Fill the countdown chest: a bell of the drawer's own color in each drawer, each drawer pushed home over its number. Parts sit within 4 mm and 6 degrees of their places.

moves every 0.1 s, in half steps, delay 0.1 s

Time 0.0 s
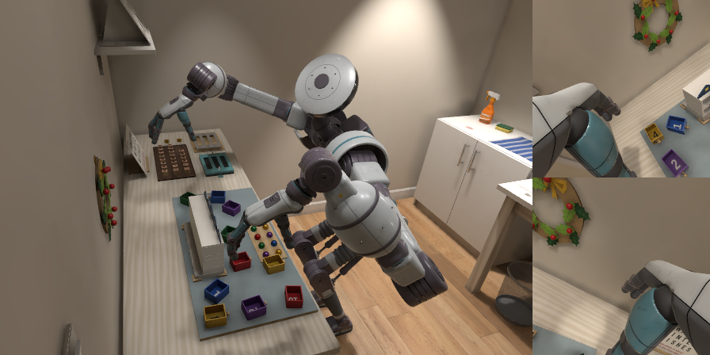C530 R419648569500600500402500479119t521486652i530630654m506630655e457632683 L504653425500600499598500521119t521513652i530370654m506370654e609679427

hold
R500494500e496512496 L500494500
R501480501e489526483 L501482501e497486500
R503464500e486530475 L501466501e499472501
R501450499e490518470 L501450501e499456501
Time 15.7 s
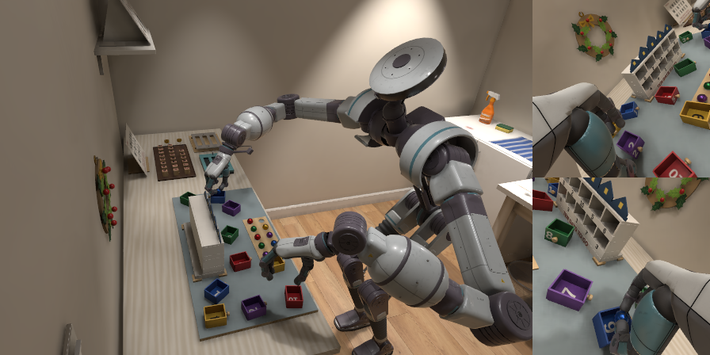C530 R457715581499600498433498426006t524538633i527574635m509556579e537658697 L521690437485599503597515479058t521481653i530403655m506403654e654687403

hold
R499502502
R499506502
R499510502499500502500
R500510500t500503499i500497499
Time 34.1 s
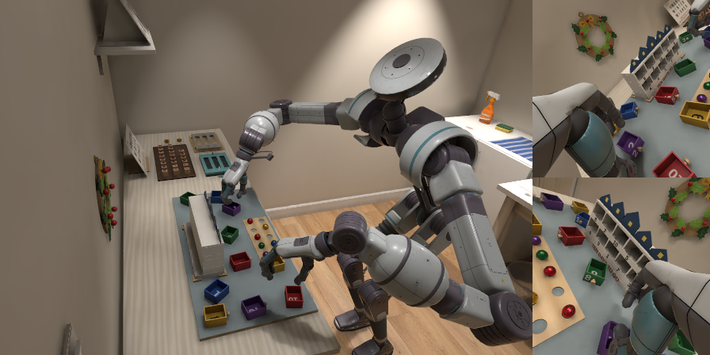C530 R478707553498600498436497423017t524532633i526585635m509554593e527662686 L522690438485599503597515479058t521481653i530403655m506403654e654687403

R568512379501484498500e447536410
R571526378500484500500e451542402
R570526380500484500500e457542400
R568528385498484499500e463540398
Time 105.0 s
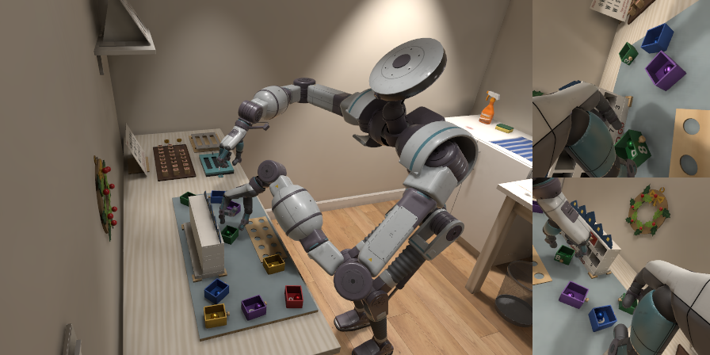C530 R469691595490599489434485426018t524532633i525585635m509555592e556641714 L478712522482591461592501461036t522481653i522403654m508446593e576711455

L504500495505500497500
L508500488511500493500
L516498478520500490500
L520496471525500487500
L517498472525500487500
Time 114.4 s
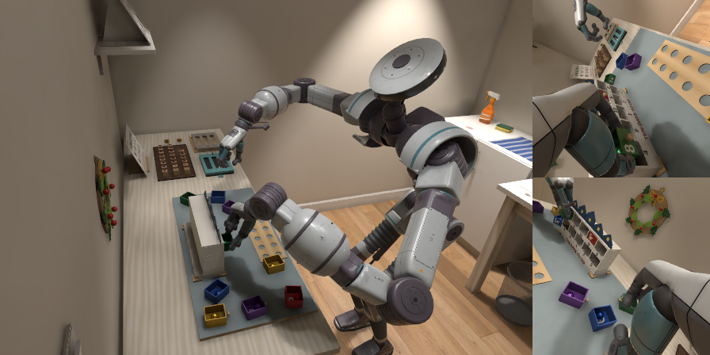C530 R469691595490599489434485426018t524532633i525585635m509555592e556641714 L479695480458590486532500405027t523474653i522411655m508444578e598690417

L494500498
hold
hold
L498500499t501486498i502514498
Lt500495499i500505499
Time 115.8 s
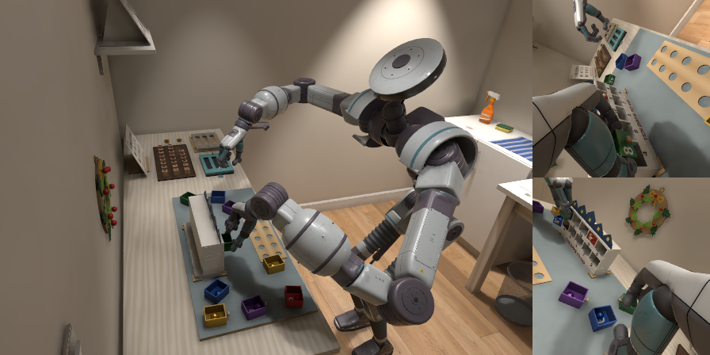C530 R469691595490599489434485426018t524532633i525585635m509555592e556641714 L481695480458590486533500406036t523481653i522404655m508445582e599690416

L540502492499490504500t499499500m500500506
L534502479498486506500
L527504475498484506500m500499502
L519504473496484505500
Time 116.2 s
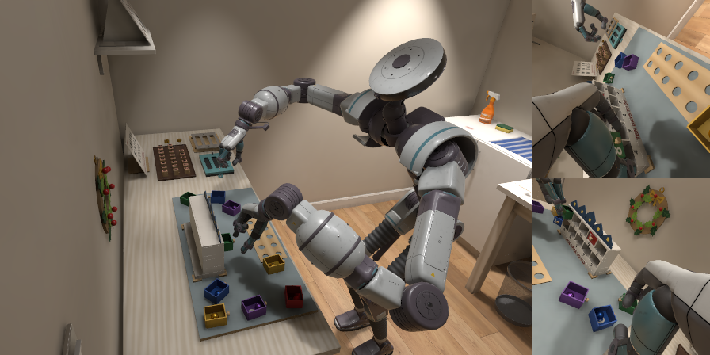C530 R469691595490599489434485426018t524532633i525585635m509555592e556641714 L488695479457589482538500407036t522481653i521403655m508446591e608691413

L509502478496488505500
L495500484
L482502490
L470502490500498500500
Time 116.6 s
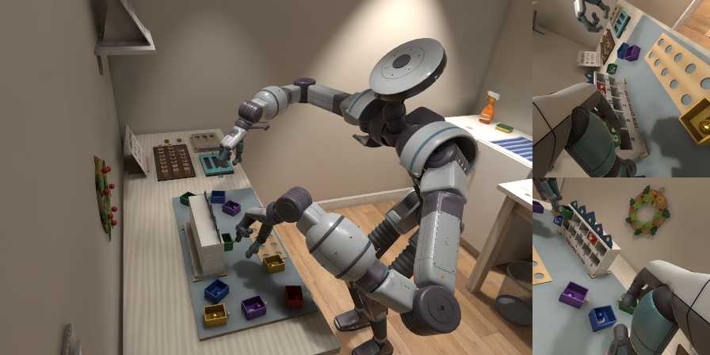C530 R469690595490599489434485426018t524532633i525585635m509555592e556641714 L491696474455586476547500412036t521481653i521403655m508445592e613691411

L464502488
L468500490
L477498493
L489500496
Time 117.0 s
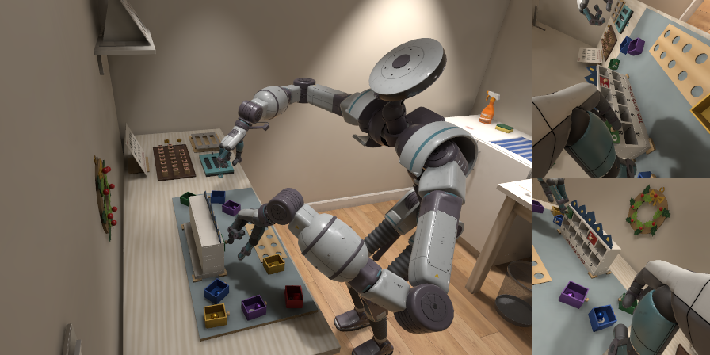C530 R469691595490599489434485426018t524532633i525585635m509555592e556641714 L485696472456586476548500412036t521481653i521403655m508445592e609691412

hold
L500500500
hold
hold
L513502504
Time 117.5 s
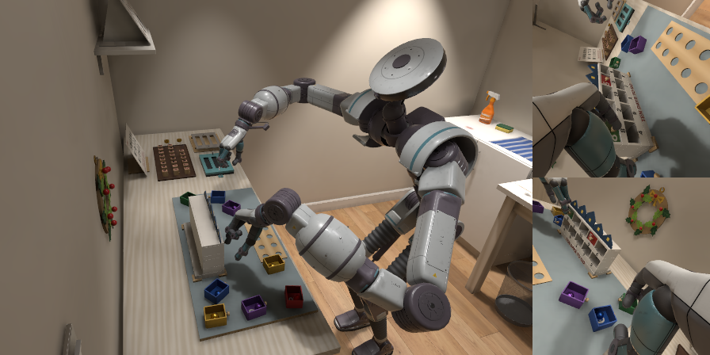C530 R469691595490599489434485426018t524532633i525585635m509555592e556641714 L483696471456586476548500412036t521481653i521403655m508445592e608691413

L530506510501502498500
L562516518501504496500
L587528524502506494500
L608540528504508493500
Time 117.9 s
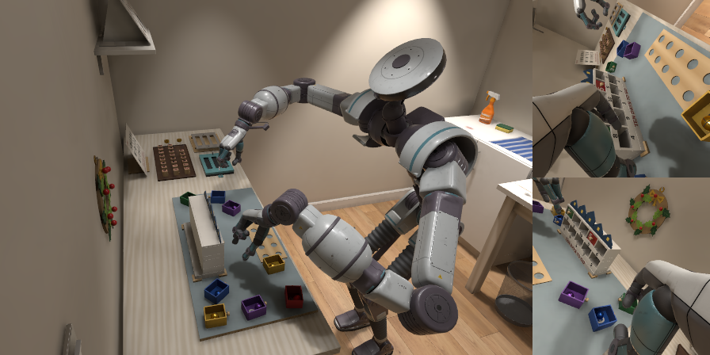C530 R469691595490599489434485426018t524532633i525585635m509555592e556641714 L491698474457587477546500411036t521481653i521403655m508445592e612691411

L616546531504510493500
L614546530504508493500
L602544529502508492500
L571534521502506492500
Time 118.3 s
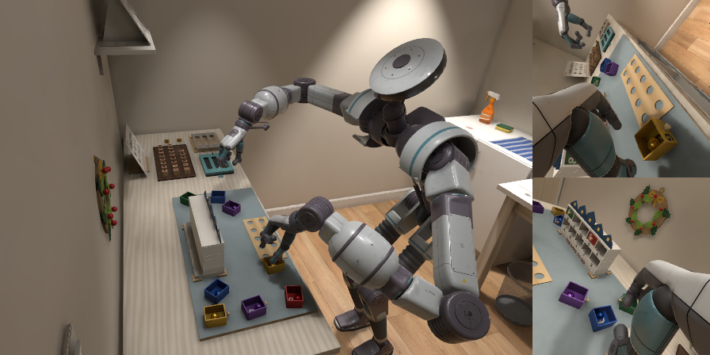C530 R469690595490599489434485426018t524532633i525585635m509555592e556641714 L514707480459589481541500409036t521481653i521403655m508445592e630691406

L540524513
L517512506
L508508502
hold
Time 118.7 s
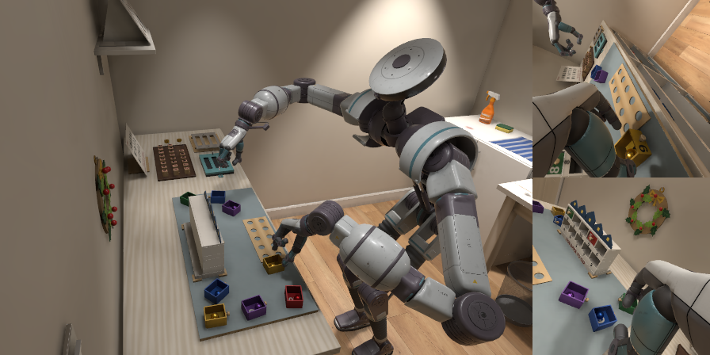C530 R469691595490599489434485426018t524532633i525585635m509555592e556641714 L522711483461590482539499408036t521481653i521403655m508445592e638690405

hold
hold
L500514500
L499528502502500501500
L499536502
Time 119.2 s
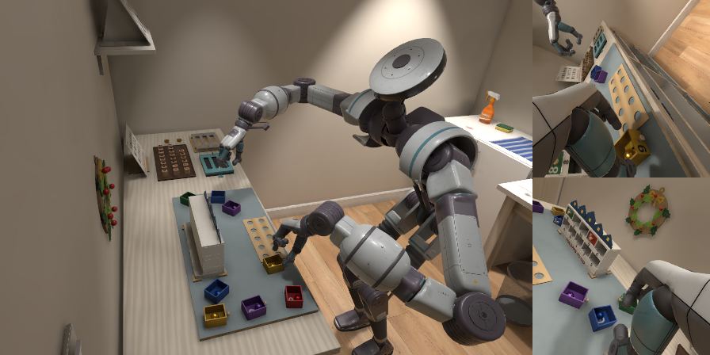C530 R469691595490599489434485426018t524532633i525585635m509555592e556641714 L522712483461590483539499408036t521481653i521403655m508445592e638690405

L500534500t500498500i500502500
L500524500t500495500i500505500
hold
Lt500496500i500505500
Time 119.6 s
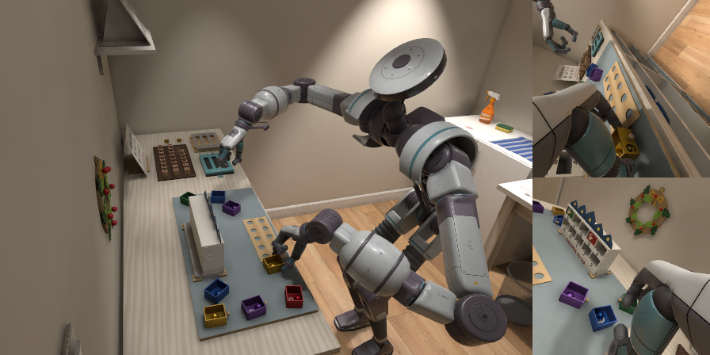C530 R469691595490599489434485426018t524532633i525585635m509555592e556641714 L522718483461590483539500408034t521479653i522405655m508445592e641693406

Lt500496500i501505500
hold
Lt501495499i501505499m500500499
Lt501488498i501512498m500500496
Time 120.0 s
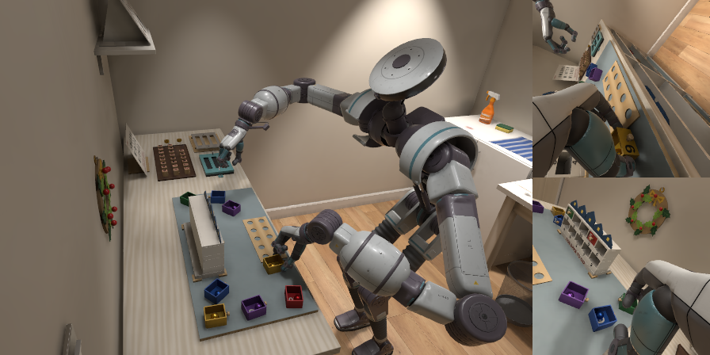C530 R469691595490599489434485426018t524532633i525585635m509555592e556641714 L522719483461590483539500408029t521476653i522409655m508445592e641693406

Lt502482496i502518496
Lm500500496
Lt501481496i502518496m500500496
Lm500500496
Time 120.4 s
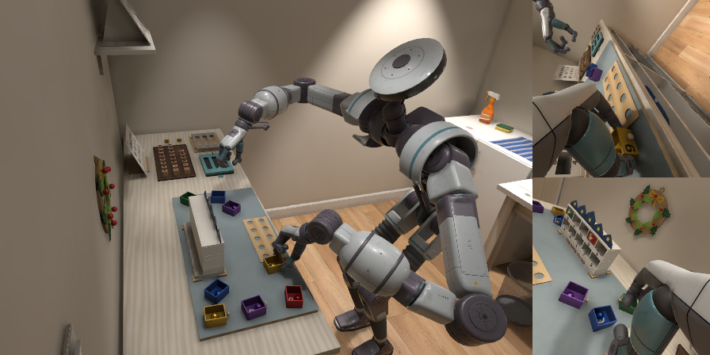C530 R469691595490599489434485426018t524532633i525585635m509555592e556641714 L522719483461590483539500408026t522474653i522410654m509445588e641693406

L500496500m500500496
L500488500m500500496
L495474503
L485462508500502500500m500500496
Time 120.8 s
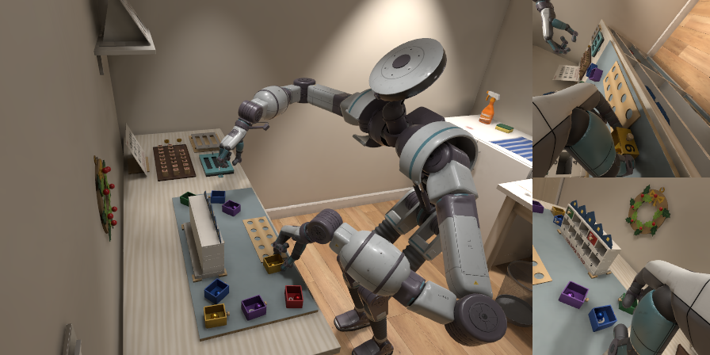C530 R469691595490599489434485426018t524532633i525585635m509555592e556641714 L522718483461590483539500408026t522474653i522410654m509445583e640692406

L469458513500504500500
L452468520500506500500
L433478531499506502500m500499499
L414488540499506502500
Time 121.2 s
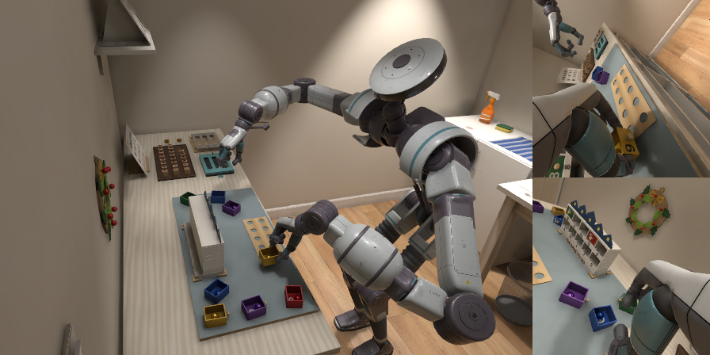C530 R469690595490599489434485426018t524532633i525585635m509555592e556641714 L516710485460590484537500407026t522474653i522410654m509445580e632693407

L402490544499506502500
L397492545499506502500
L406492539
L418494526
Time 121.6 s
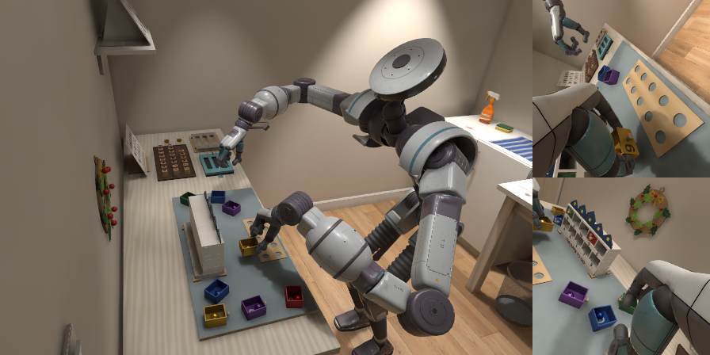C530 R469691595490599489434485426018t524532633i525585635m509555592e556641714 L498708493459590486533500406026t522474653i522410654m509444579e611698416

L439498512
L460498500
L480500496
L490500497
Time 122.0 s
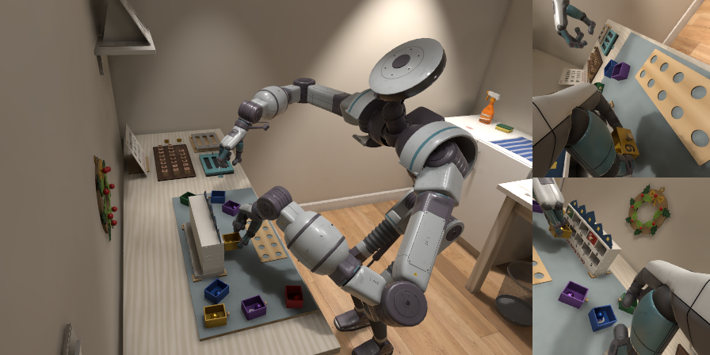C530 R469691595490599489434485426018t524532633i525585635m509555592e556641714 L485708497459590486532500405026t522474653i522410654m509444579e599699422

hold
hold
hold
L499498497
L495498496499502502500
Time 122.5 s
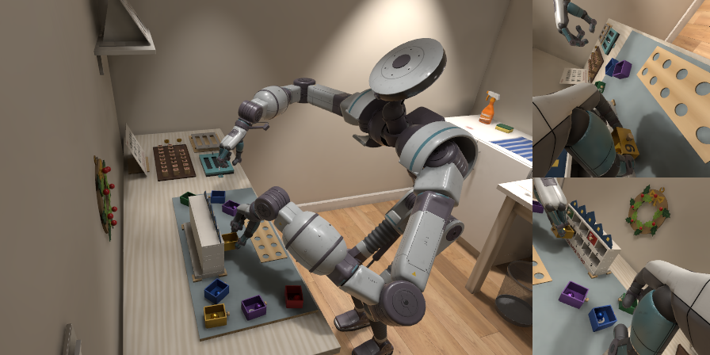C530 R469691595490599489434485426018t524532633i525585635m509555592e556641714 L483708496458590486533500405026t522474653i522410654m509444579e598699423

L493498496
L490500497
L489500496
L489500496
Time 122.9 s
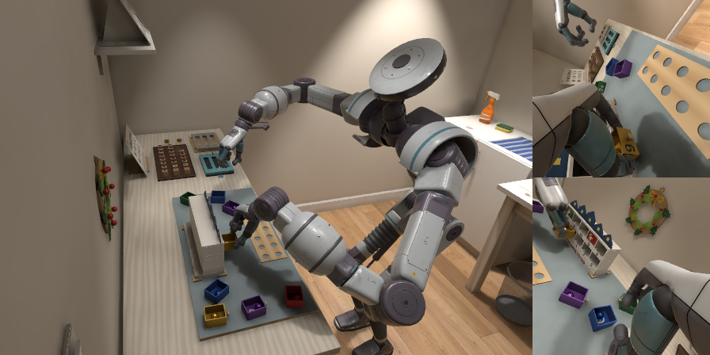C530 R469691595490599489434485426018t524532633i525585635m509555592e556641714 L482707496457589486532500405026t522474653i522410654m509444579e598698423

L489500496
L489498496
L489498496
L489500496
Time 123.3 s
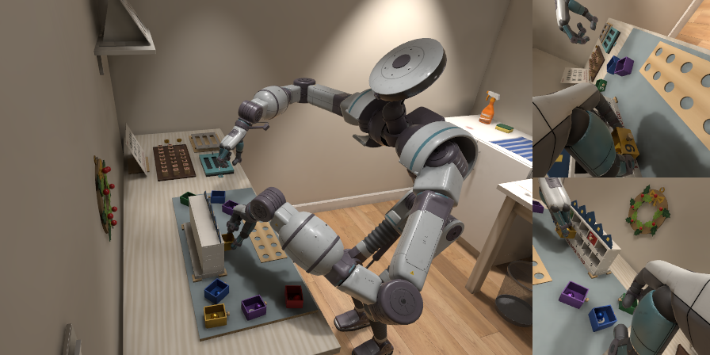C530 R469691595490599489434485426018t524532633i525585635m509555592e556641714 L480708495458589486532501405026t522474653i522410654m509444579e596698423

L489500496
L489500496
L489498496
L489500496
